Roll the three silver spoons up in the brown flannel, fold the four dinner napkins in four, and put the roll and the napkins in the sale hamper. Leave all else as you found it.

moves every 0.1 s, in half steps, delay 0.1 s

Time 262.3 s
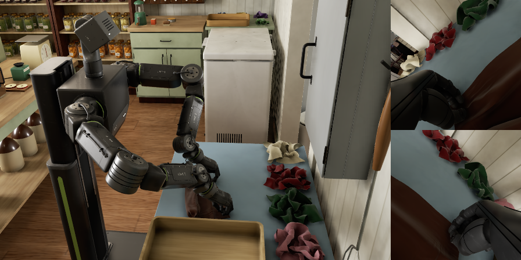C528 R519727518498600500599502510000t514543598i519548603m505545601r491534552l482534547e450646468 L510727567500600500401500485008t513471603i520450604m505449604r492466555l482467550e494637624

Rt499486505i501504502m500505503l500499503 Lt502484494i499506498m500507497r500500497l501500498
Rt499493503i501503502 L500504502t502483493i499508498m499508497
Rr500500501 Lt502483492i499509497m499508496l501500498
Rt500506499i500501500m500499500r500501500l500500499 Lt502487494r500500498l500500498
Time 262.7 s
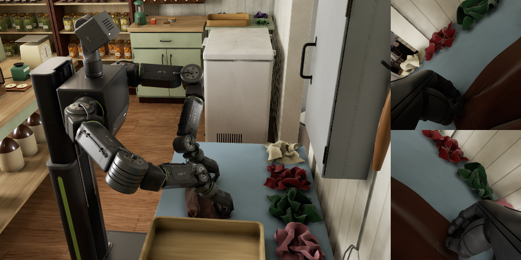C528 R519727518498600500599502510005t513531604i519548604m505549604r491534555l482533550e450646468 L510727567500600500401500485000t514460600i519453603m505455602r492466553l483467548e494638624

R498504502t501515495i499496499m500494498r500500498l501500498 Lt501489495m500505498r500500498
Rt502518493i499494498m500492497 Lt501492496i499507498m500503499r500500498l500500498
Rt503519490i499491496m500490495r500500498l501500498 Lt502489494i498509497m500505498r500500498
Rt502515492i499492497m500492496r500500498l501500498 L498504502t502489495m500505498r500500498l500499498
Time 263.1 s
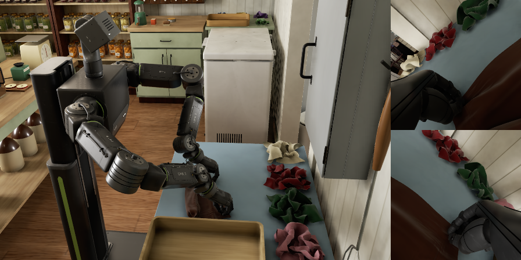C528 R519727518498600500599502510000t513540601i519546604m505545603r492534554l482533548e450646468 L510727567500600500401500485000t513458600i520454604m504457602r492466550l482467546e494638624

Rt503516491i498491496m499492496r500500498 Lt502485492i498510496m500507497r500500498
R500502502t502516491r500500498l500500498 L498504502t503484491i498511495l500499498
R500504502t502517491i498490496m499492496r500500498l500500498 Lm500507496r499499499
Rr500500498 Lt503484491i498511495m500507496l500499499
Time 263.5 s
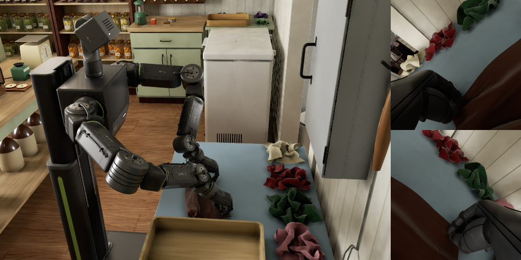C528 R519727518498600500599502510000t513542600i519546603m505543602r492534551l483533546e450646468 L510727567500600500401500485000t513458600i519455604m505458602r492466548l482466544e494638624

R500500502r500500498l500500498 L500500502t499509504i501498501m501497503r500500507l500501507
R498500502t503517490m498491496r500501498l500501498 Lt499506504i500501501m500500503
Ri498490496 L500500500t499504504
Rt503517490r500501499 Lt499500502i500502501m500503501
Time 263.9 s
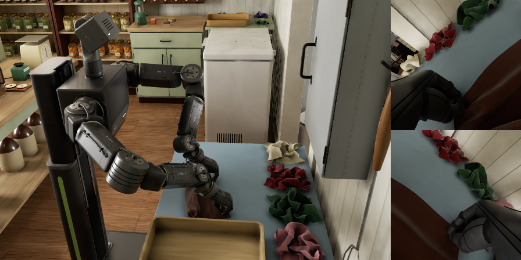C528 R519727518498600500599502510000t513543600i519546604m504542602r492534549l482533544e451646468 L511726567500600500401500485000t514462603i520455605m505457605r492466554l482467549e494638624

Ri498489496r500501499l500501499 Lt499498501i500503501m500504501
Rm502496498 Lt499497500m500503500
R500498500t503511494i499491496m502498498l500501500 L498500502t499507499i500497499m500493499
R500494500501500504500t501501500i500495499m501502501r500499502l500500501 L498496502498500502500t499506499i500496500m500493499
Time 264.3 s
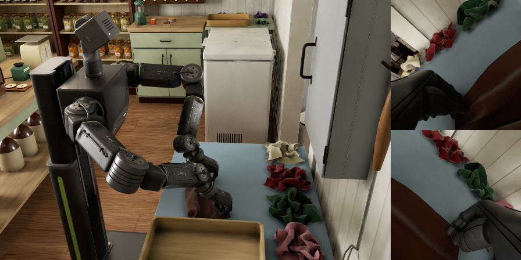C528 R519727518498600500599502510000t513545600i519546604m504538601r492535548l482534543e450646468 L511726567500600500401500485000t514463605i520456606m505460606r492466555l482467550e494637624

R500488500499500506500t499488504i501502501m501511504r500499506l500499504 L496490503499500504500t499505499i500498499
R498482500499500508500t498486505m501511506r500499505l501498506 L498482502499500506500t499504499i500498499
R498480500497500510500t498483504i500505500m501514505 L496480503499500508500t499504500i500497500m500497501
R498480500498500512500t498489502i500503500m500507502r500500502 L498480502499500508500t500502500i500498500m500499500
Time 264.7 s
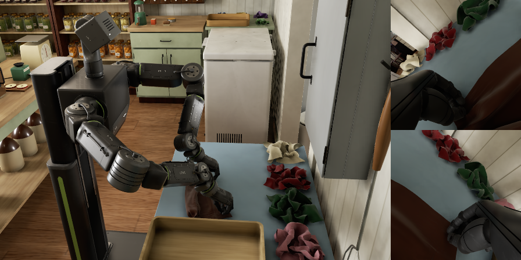C528 R519725518495600500599505510000t514535603i520548605m505546605r492534553l482533548e451645468 L511725567497600499401497485003t513468604i520453605m505453605r492466555l482467550e495637625

R498484500498500512500t499493500i500505500m500506500 L498486502497500510500t500504500i500496500m500496500
R498490500498500512500t500497500i500502500m500503500r500500502l500500501 L500492502497500510500t500501500i500499500m500499500
R498492500498500512500t500495500i500504500m500505500 L500496502498500512500t500504500i500496500m500496500
R498496500498500512500t500497500m500503500 L498498500498500514500t500501500i500499500m500499500
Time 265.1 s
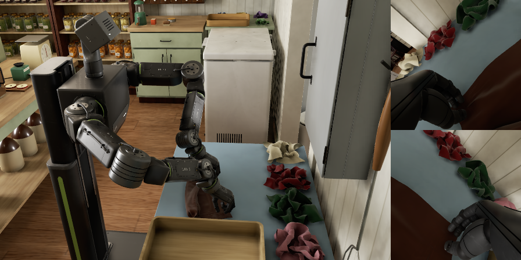C528 R519723518488599499599512510014t512526604i520553605m505553605r492534555l482533549e452642469 L510723567492600498401492485009t512472604i520450605m505450605r492466555l482467550e495635627

R498496500500500512500t500495500i500505500m500505500 L498498500498500514500t500504500i500496500m500496500
R496496501500500512500m500503500 L498498500498500514500t500501500i500499500m500499500
R496496501500500512500t500495500i500505500m500505500 L500498502498500514500t500504500i500496500m500496500
R496498503498500512500m500503500 L500498502498500516500t500501500i500499500m500499500
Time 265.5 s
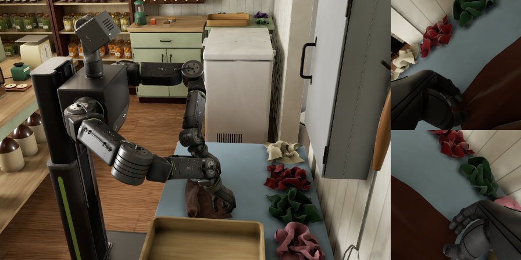C528 R518723518482598498598518510024t512521604i520558605m505558605r492534555l482533550e454641470 L510723567485599498402485485015t512474604i520447605m505447605r492466555l482467550e495635628

R496498503498500512500t500495500i500505500m500505500 L500498502496500515500t500505500i500496500m500495500
R496498503498500512500i500503500 L500500500496500515500t500501500i500499500m500499500
R496498503499500510500t500495500i500504500m500505500 L500500502498500512500t500505500i500495500m500495500
R496498503499500508500t500493500i500506500m500506500 L500500500499500510500m500497500
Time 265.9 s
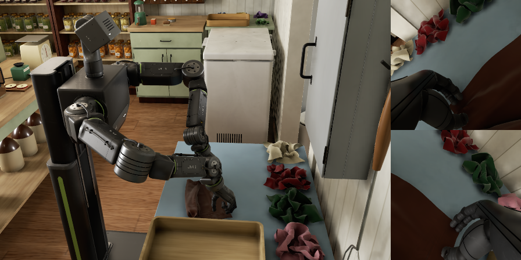C528 R518723518475597497596525510034t512516604i520563605m505563605r492534555l482533550e455640471 L510723567477597496404476486021t512478604i520444605m505444605r492466555l482467550e495635630

hold
R498498500 L498498502
hold
hold
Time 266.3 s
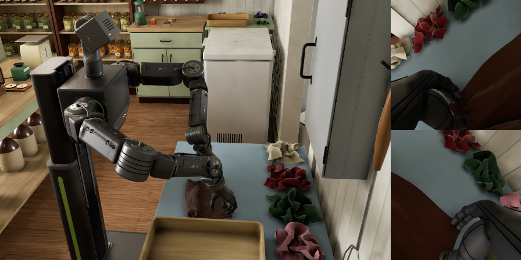C528 R518723518473596497596528509045t512510604i520568605m506568605r492534555l482533550e456639472 L510723567473596496405473485028t512481604i520440605m505441605r492466555l482467550e495636631

hold
R498500502 L498500500
R498502502 L498504500498500500500
R498504502 L498506500
R498506502 L498508502
R498508502 L496508503
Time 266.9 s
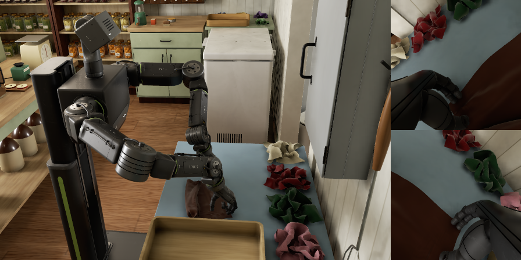C528 R518723518473596497596528509046t512510604i520568605m506569605r492534555l482533550e456640472 L510723566473596496405473486028t512481604i520440605m505441605r492466555l482467550e495636631

R498508502 L496510503
R498506502
R500504502 L498506502
hold
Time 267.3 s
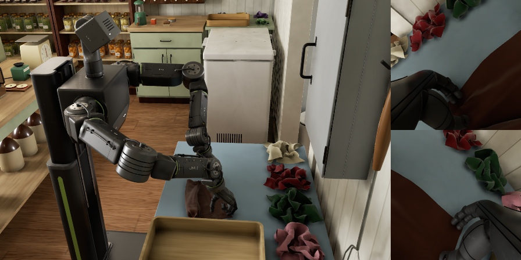C528 R518724518473596497596528509046t512510604i520568605m506569605r492534555l482533550e456640472 L510725567473596495405473486028t512481604i520440605m505441605r492466555l482467550e495637631

hold
hold
R498500500t501502500i500499500m500499500 L498500500500500502500
R496502501t501501500 L498502500
R494502501t500503500i500498500m500497500 L496502501t501498500i500501500m500502500
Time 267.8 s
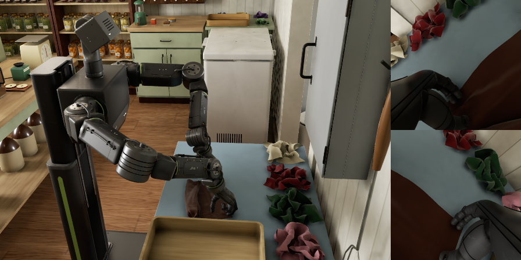C528 R518725518473596497596527509044t512511604i520568605m506568605r492534555l482533550e457641472 L510725567473596495405472486028t512481604i520440605m505441605r492466555l482467550e495638631

R492502501t500505500i500498500 Lt501497500l500500499
R490502501t500502500i500498500 L494504501t501490498i499504500m500505499r500500499l500500498
Rt500505500i500497500m500497500 Lt500499500i500499500m500501500r500500501l500501500
R492502501t501511498i499494499m500494498r500500498l500500498 L494502501t500493499i500502500m500504499r500500499l501500499
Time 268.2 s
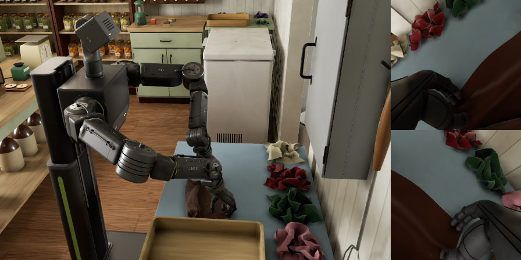C528 R517725518473596497596527509038t513514604i520565605m505565605r492534555l482533550e456641472 L510725566472596496405472486019t513475603i520444605m505444605r492466555l482467549e495638631

R492502501t500501500i500499500m500499500r499500500l500500501 Lt500503501i500499501m500500501r500500501l500500501
R492500501t500507499i500496500m500496499r500500499l500500499 Lt500498500i500500501m500501500
R492500501t499497501i500500501m500500501r500500501l500500501 L494502501500502500500t500504501m500498501l500500501
R492500501t500503500i500499500m500499500 Lm500499500
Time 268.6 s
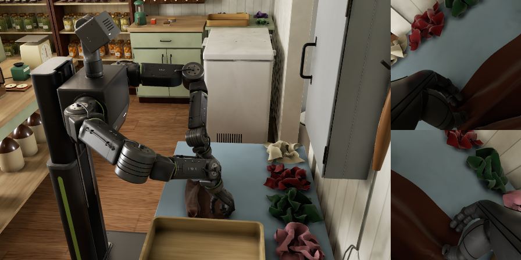C528 R516725518473596497596527509028t513521604i520561605m505561605r492534554l482533549e456641472 L509725566472596496405472486017t513475604i519445605m505445605r492466556l482467550e495638631

Rt501508499i500496500m500496500r500500499l500501499
Ri500496499m500495499r500500497l501500498 Li501498501
R496500501t500505499m500497499
Ri500499500m500498500r500500498l501500498 Li501497501
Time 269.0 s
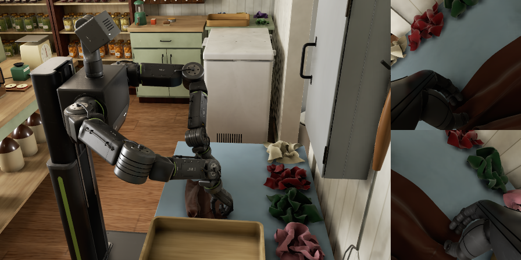C528 R515725517473596497596528509017t514527603i520557605m505557604r492534553l482533548e455641471 L509725566473596496405472486020t513478604i520446605m505444605r492466556l482467550e495638631

Rt499490502i500504501m500504501r500500502l500500502 Lm500499501
L498498502i501496501
hold
Ri500503500r500500502 Li501496501
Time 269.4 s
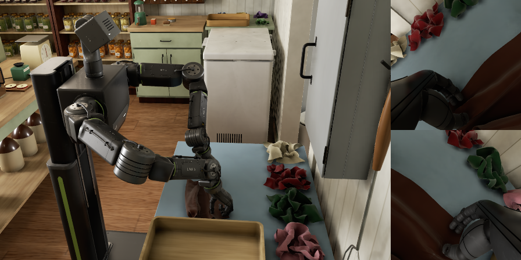C528 R515725517473596497596528509027t513520605i519559605m505560605r492534554l482533549e455641471 L509725566472596496405472486021t513478604i520445605m505444605r492466556l482467550e495638631

Ri501503500
Ri501504500 Li500496501
Lm500499500
L498502500t500502500i500494500m500498499
R494500503500500498500i500503501m500501500 L498502500500500498500
R492500503499500496500t500498499i500505501m500503500 Lt500501500i500494500m500499500
R490500503501500494500t500499499i500504501m500501500 L496502501501498496500
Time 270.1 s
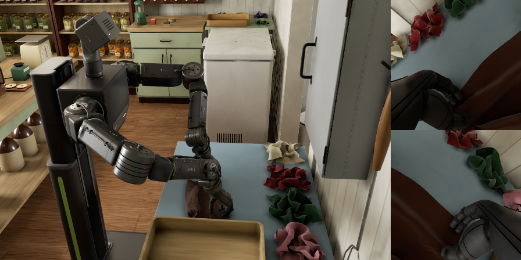C528 R515725517473596497596527509031t512518605i520561605m505561605r492534556l482533550e455641471 L509725566473596496405472486024t513479604i520443605m505442605r492466556l482467550e495638631

R492502501501500494500t500496499i500507500m500503500 L496502501501498494500
R492502501501500494500t500497500i500507500 L496504501501498494500
R494502501501500492500 L496504501501500492500i501496501
R494502501500500488500m500501500 L496504501501500490500
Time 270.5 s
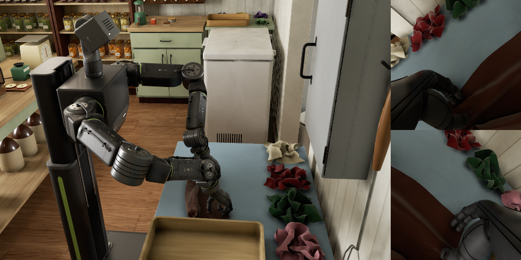C528 R514725517476597498597524509037t512514604i519565605m506564605r492534556l482533550e454641470 L508725566476597496404475485025t513479604i519442605m505442605r492466556l482467550e495638630

R496504501500500486500 L496506501502500486500
R494506501502500482500 L494506501504500481500
R494506501501500480500 L494506501505500477500
R494506501501500478500i501503501 L494506501505500475500
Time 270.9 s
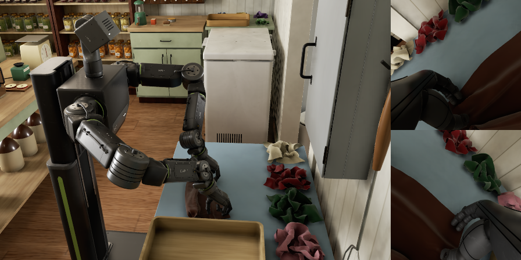C528 R514725517484599498598516510039t512514604i519566605m506565605r492534556l482533550e451642468 L508726566483599497403483485024t513479604i520442605m505443605r492466556l482467550e495638629

R496506503501500480500 L494508501505500475500
R496506503501500480500 L494508501503500475500i501496502
R496506503502500484500i501502500 L494506503503500479500
R496506503502500488500i501501500 L496506503502500484500e497504480
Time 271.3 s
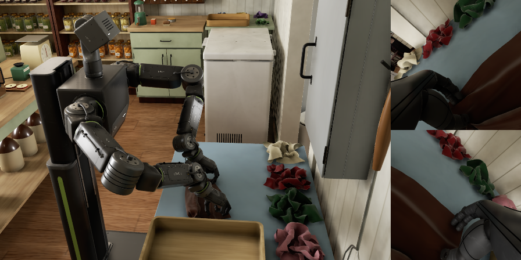C528 R513726517495600499599505510040t512514604i520567606m506565605r492534556l482533550e448645466 L508726566496600499401496485024t513479604i520442606m505443605r492466556l482467550e495639625

R498504502501500492500i501500500
hold
Ri500499500 Li500496500
hold
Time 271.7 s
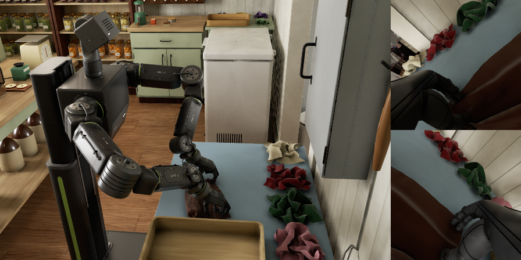C528 R513726517500600500600500510040t512514604i521567606m506565605r492534556l482533550e446647465 L508726566502600500401502485024t513479604i520442606m505442605r492466556l482467550e494639623

Ri500499500
Ri500498500
hold
Rm500501500 Li500499500
hold
Ri500497499
Li501500500
hold
R498502502500500498500i499500500
Li500501500
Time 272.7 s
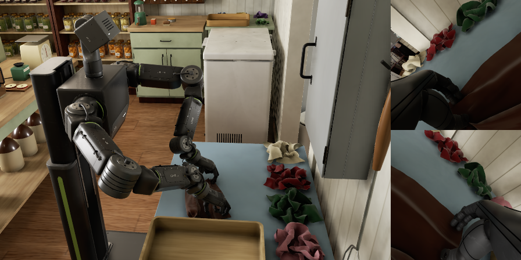C528 R513727517500600500600500510038t512514604i520564605m506565605r492534556l482533550e446647465 L508726566502600500401502485025t513479604i520441606m505442605r492466556l482467550e494639623

Rt501507499i499497500m500497499r500500499l500500499
R500502502t501514498i500494500m500494499r500500497l500500498
Rt502517497i500492499m500492498
Rt502517496i500492498m499491498l501500498 Lt499500501
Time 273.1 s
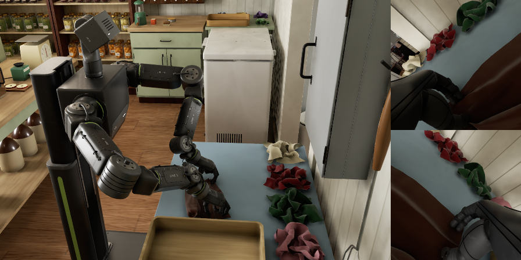C528 R513727517501600500600499509031t513518604i519561605m506563604r492534555l482533549e446647465 L508726566502600500401502485025t513479604i520441606m505442605r492466556l482467550e494639623

R500502502t501510498i500493499m499494499r500500498l501500498 Li499501500
Rt500501500i500497500m500497500r500500498 Lt499500500i499501499
Rt499496502i500500501m500500501r500500498l500500498
Rt499494502m500501501 L498506502500500500500
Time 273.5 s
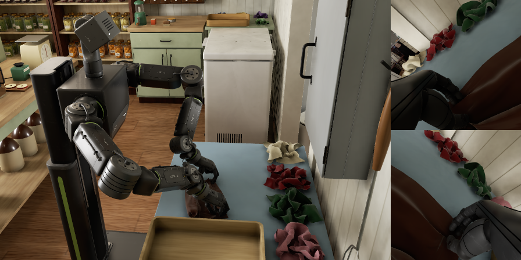C528 R514727517501600500600499510008t514533601i519553604m505555603r492533552l483533547e446648465 L508726566501600500401501485024t513479605i520442605m505442605r492466556l482467550e494639623

R500500502t499493502i500503501m500502501r500500501l500500501 Li500500501
Rt499491502i500505501m500504501r500501503l500500503
Rt499489502i501506501m500505501r500500503
Rt499489502i501506501
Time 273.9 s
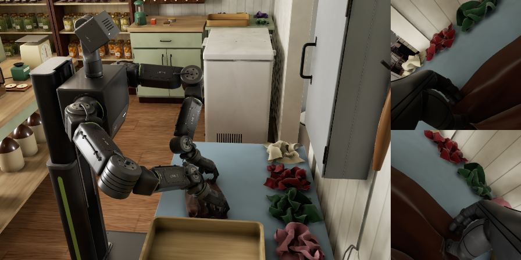C528 R514727518501600500600499510017t513527603i519556604m505557604r492534553l482533548e446648465 L508726566501600500401501485024t513479604i519443606m505442605r492466556l482467550e494639623

Rt499489502i501505501r500500502l500500502
Rt500492502i500502501m500499501
Ri500502501m500501501 Li501499499
R500504500t501503500i500498500m500499500
Rt501510498i499495499m500496499r499500498l500500498
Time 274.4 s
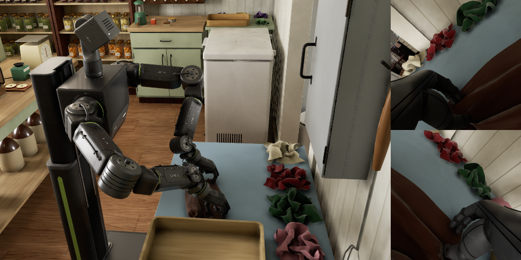C528 R514726518501600500600499510026t512521604i520560606m505560605r492534555l482533550e446647465 L508726566502600500401501485024t513479604i520443605m505442605r492466556l482467550e494639623

Rt501513497i499493498m500495498
Rt502517495i499492498m500493498r500500497l501500498 Li500500501
Rt501510497l501500498 Lm499500500
Rt500503499r500500498
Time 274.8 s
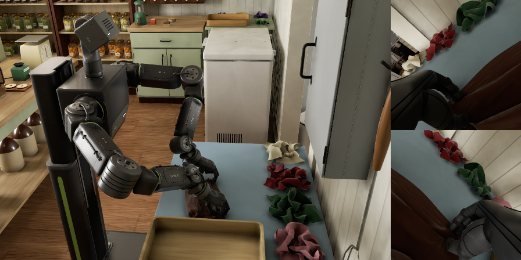C528 R514727517501600500600499510009t513533602i519554604m505555604r491534553l482533548e446647465 L508726566501600500401501485025t512479604i520442605m505442605r492466556l482467550e494639623

Rt499497502i500500501m500500501r500500498l500500498
Rt499495502r500500498l500500498 Lt500499500i500501500
R500500502t499495502m500501501r500500498 Lt501493499i499504499m501503499r500500499l500500499
Rr500501498l500501499 Lt501487497i499507498m500506498r500500497l500500498
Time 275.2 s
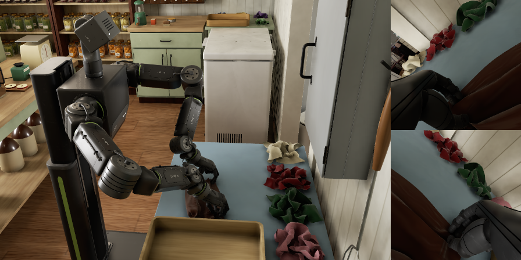C528 R514727517501600500600499510005t513534602i519551604m505553604r492533550l482533546e446648465 L508726566501600500401501485025t512479604i520442606m505442605r492466556l482467550e494639623

Rt500497502i501502501m500501501r500501500 Lt501485496i499508498m500507498l501500498
Rt500498501l500501501 Lt501488497l501500498
Rt500501500i501501500m500499500 L500502502t501490497i499506499m500505499r500500498l501500498
Lm500504499r500500498l500500498
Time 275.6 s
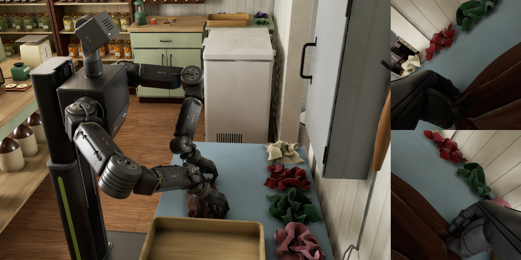C528 R514727517501600500600499510008t513531603i520551605m505553605r492534550l482534545e446647465 L508727566501600500401501485003t514465601i519450603m505449603r492466553l483467548e494639623

R500502502t501506498i500497499m500497499 Lt501492497i499505499m500505498r500500498l500500498
Rt501511496i499495499m500495498r499501499l500500499 Li500505499m500504499r500500498l500500498
Rt502518492i498491497m500491496 Lt501492497i500506498m500504499r500500498
R500500502t502519491i498490497m500491496r500501498l500500498 Lt500493498i500506499r500500498l500500498
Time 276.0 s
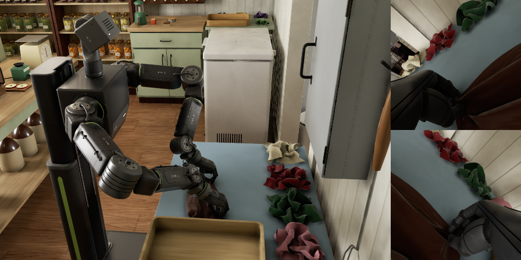C528 R514727518501600500600499510000t513538601i519549604m505549603r492535550l482534545e446648465 L508727566502600500401502485000t514463601i519452604m505453602r492466550l482467545e494639623

Rt503517491m500492497 L500502502t501488495i499508498m500506498r499499498l500499498
Rt503517491i499489496r500501498l500501498
R502500500t503518491m499492497 Lt501483492i498511496m500508497
Rt503518490i498488495m499491496 Li498511496r500499499l500499499
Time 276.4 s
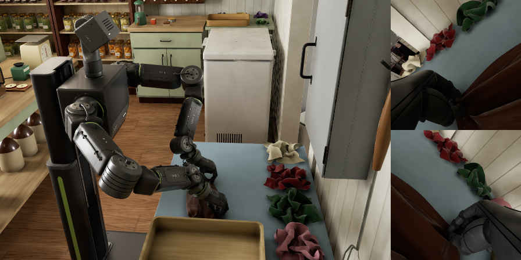C528 R514727518501600500600499510000t513540601i520548604m505547603r492536548l482535543e446648465 L508727566502600500401502485000t515463602i520453604m505455603r491465548l482466543e494639623

Lt501481490i498512495m499508496
Lt502480490i498513495m499509496r500499499
Lr500499499
hold
Lt501478489i496514495m498510495
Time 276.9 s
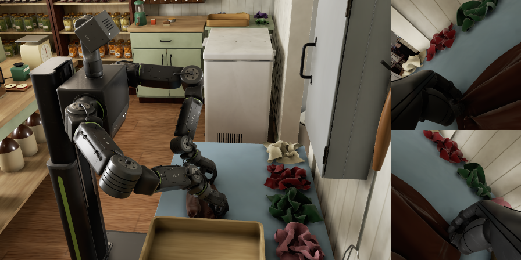C528 R515727517501600500600499510000t513541601i520548604m505547603r491536547l481535543e446647465 L508727566502600500401502485000t515463602i521453605m507455603r492464547l482465543e494639623

hold
Rt503518490 Li496514494
Lt502477488i497515494m497510495
Li497515493
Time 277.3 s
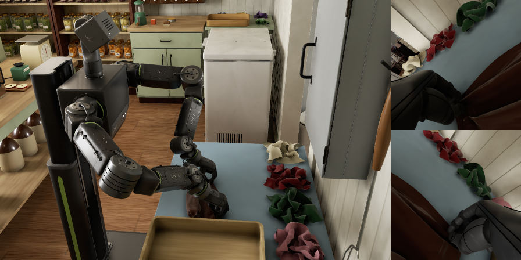C528 R515727517501600500600499510000t513541601i520548604m505547603r491536547l481535543e446647465 L508726566502600500401502485000t515463603i519453605m507456604r492464547l482465543e494639623

Lm498511494
hold
hold
hold
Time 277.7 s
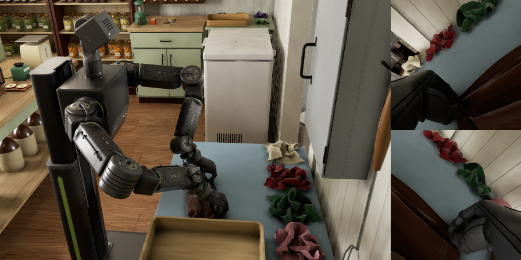C528 R515727517501600500600499510000t513541601i520548604m505547603r491536547l481535543e446647465 L508726566502600500401502485000t513463603i515453605m504458603r492464547l482465543e494639623

R498496502500500498500 L499500504
R496492501 L497496504i502516493
R492484501499500494500 L495490505502502498500
R490476501501502492500i498487495 L492484503
R488472502501502492500 L490478501501504496500t500477487m500506496
R486470500501502492500m500490495 L490476499501502494500
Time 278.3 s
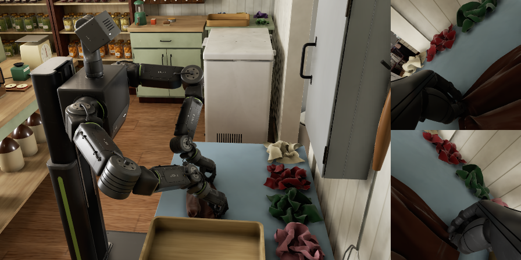C528 R514725517503600500599497510000t513541601i520548604m505547603r491536547l481535543e445647464 L508726566502600500401502486000t517463603i520453606m504463601r492464547l482465543e494638623

R486472500501502492500e487486490 L492476501501502494500m500502499
R488472502501500492500e485492490 L492478501
R490476501501500492500e489492493 L494480501499502496500
R492480501499500494500t502515492 L494484501t499477487
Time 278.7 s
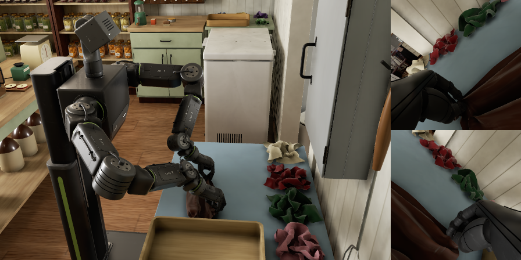C528 R513721517508600501599492508000t514544600i521543603m506547604r491536547l481535543e442646462 L507722566505600501401505487000t517463603i521453606m504464600r492464547l482465543e494636623

L496490501500502498500
L496494503
Rm499488494
R498498502 L498498502
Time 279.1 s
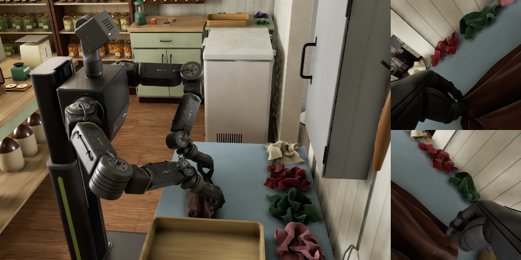C528 R512719517510599501599490508000t514545600i521543603m506548604r491536547l481535543e440645462 L506720566506600501401506488000t517463603i521453606m504464600r492464547l482465543e494635623

Rt502515491i497491496
hold
hold
hold
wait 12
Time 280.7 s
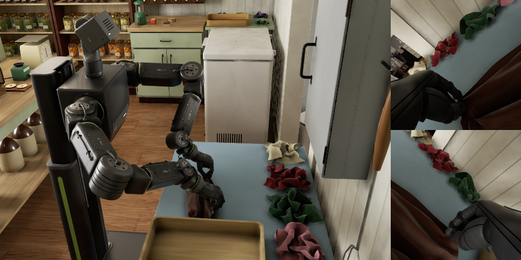C528 R512719517510599501599490508000t515546600i521542603m506548604r491536547l481535543e440645462 L507720566506600501401506488000t517463603i521453606m504464600r492464547l482465543e494635623

hold
hold
R492492501499502496500 L494496503500502498500
R486484502501502494500 L490492501499504496500
R476478501501504490500 L484488502501506494500e499484492
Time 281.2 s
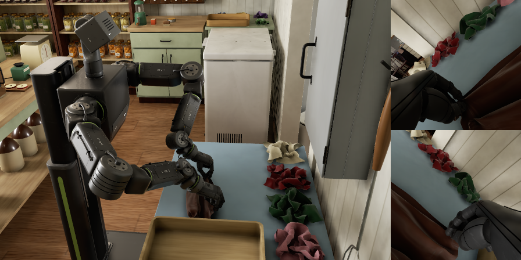C528 R512718517511599500599489508000t515546600i521542603m506548604r491536547l481535543e440645461 L506720566506600501401506488000t517463603i521453606m504464600r492464547l482465543e494635623

R470474500502504488500 L480486501501506492500e498480486
R466476498500506486500 L478488501501508492500e495478476
R464480501502506484500m498487494 L476490499501508492500e495476474
R460488499500506484500 L474494499501508494500e495480474
